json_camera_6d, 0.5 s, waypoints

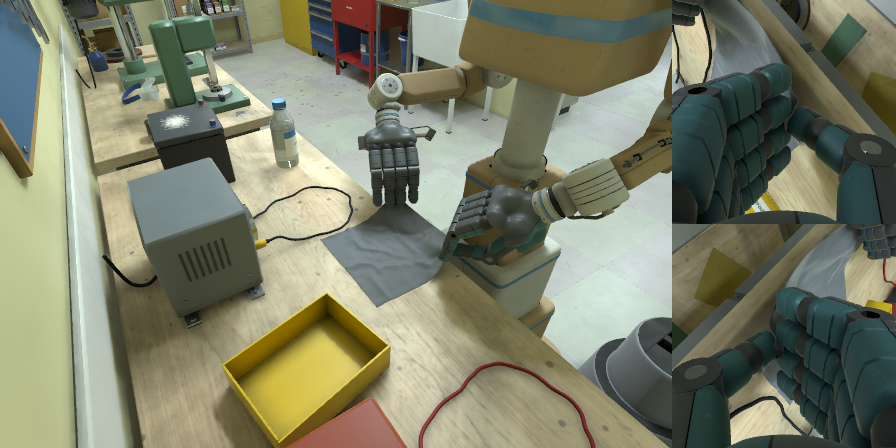R 142 -71 955, 7 98 -16, -5 -16 -99, 0, tips 0 -17 180, 43 4 184, 14 4 184, -14 4 184, -43 4 184. L 248 37 812, -61 36 71, 67 72 20, 0, tips 0 17 180, 43 -4 184, 14 -4 184, -14 -4 184, -43 -4 184. Camera 1514, -6 -78 -63
{"right": {"position": [0.142, -0.071, 0.955], "rotation": [0.996, -0.078, -0.035, -0.047, -0.159, -0.986], "gripper": 0.000, "thumb": [0.000, -0.017, 0.180], "index": [0.043, 0.004, 0.184], "middle": [0.014, 0.004, 0.184], "ring": [-0.014, 0.004, 0.184], "little": [-0.043, 0.004, 0.184]}, "left": {"position": [0.248, 0.037, 0.812], "rotation": [0.436, -0.596, 0.674, 0.666, 0.718, 0.204], "gripper": 0.000, "thumb": [0.000, 0.017, 0.180], "index": [0.043, -0.004, 0.184], "middle": [0.014, -0.004, 0.184], "ring": [-0.014, -0.004, 0.184], "little": [-0.043, -0.004, 0.184]}}

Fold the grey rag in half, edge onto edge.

{"right": {"position": [0.136, -0.074, 0.947], "rotation": [0.989, -0.099, -0.111, -0.122, -0.116, -0.986], "gripper": 0.000, "thumb": [0.000, -0.010, 0.178], "index": [0.043, 0.001, 0.182], "middle": [0.014, 0.001, 0.182], "ring": [-0.014, 0.001, 0.182], "little": [-0.043, 0.001, 0.182]}, "left": {"position": [0.241, 0.036, 0.805], "rotation": [0.392, -0.640, 0.661, 0.717, 0.663, 0.217], "gripper": 0.000, "thumb": [0.000, 0.008, 0.177], "index": [0.043, 0.000, 0.182], "middle": [0.014, 0.000, 0.182], "ring": [-0.014, 0.000, 0.182], "little": [-0.043, 0.000, 0.182]}}
